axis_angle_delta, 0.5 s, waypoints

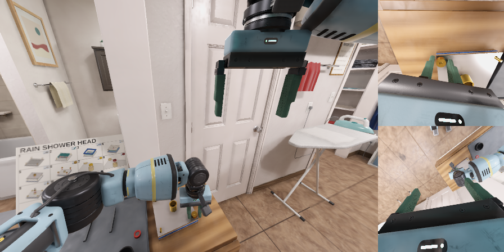R 419 -106 487, 0 0 -100, 0 100 0, 110. L 514 -7 46, 0 0 -100, -16 99 0, 31. Base. Camera 179 3 546, 93 3 -36, 3 -100 0

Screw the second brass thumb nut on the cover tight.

right position: 0.0 0.0 0.1; rotation: -0.46 0.86 0.23 0.1
left position: 0.1 0.0 0.1; rotation: 0.00 -0.01 1.00 59.9
base: 0.0 0.0 0.0
